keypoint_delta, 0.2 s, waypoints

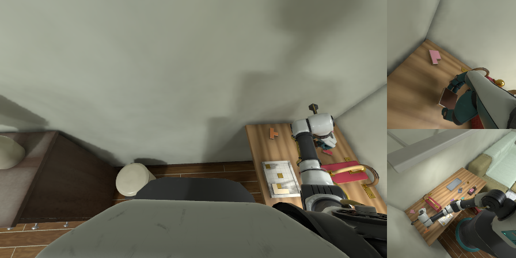R 595 687 316, 0 100 0, 100 0 -10, 42, tips 15 18 124, 24 74 125, 6 74 125, -10 40 61, -21 40 55. Base. Camera 1544, 0 87 50, 100 0 0

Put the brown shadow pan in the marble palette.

R458470474515501498485501503t500506499i500497500m500497499r500500499l500500500 B500500500
